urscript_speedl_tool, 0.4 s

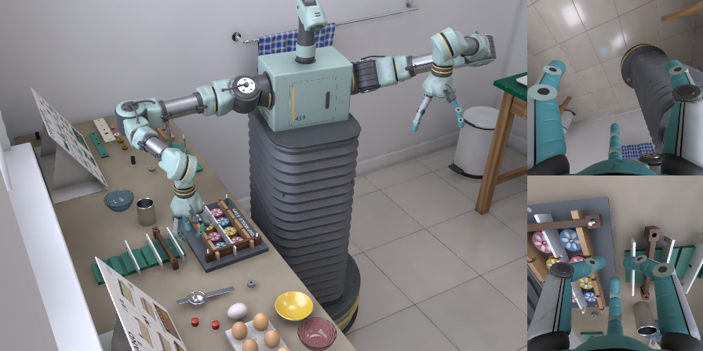R -229 1114 1326, 2 100 0, -99 2 13, 31, tips 0 -25 146, 19 11 146, -20 12 145. L 507 845 1536, 0 100 0, -79 0 -61, 142, tips 0 82 147, 71 -41 147, -71 -41 147. Base. Camera 1200, 0 56 83, 100 1 0

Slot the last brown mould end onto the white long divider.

speedl(in_tool([-0.016, 0.165, 0.031, -0.03, -0.01, -1.06]), a=5) # right
rq_move(189) # right
set_thumb([0.000, 0.000, 0.000]) # right
set_index([0.000, 0.000, 0.000]) # right
set_middle([0.000, 0.000, 0.000]) # right
speedl(in_tool([0.000, 0.000, 0.000, 0.00, 0.00, 0.00]), a=5) # left
rq_move(0) # left
set_thumb([0.000, 0.000, 0.000]) # left
set_index([0.000, 0.000, 0.000]) # left
set_middle([0.000, 0.000, 0.000]) # left
set_base([0.000, 0.000, 0.000])
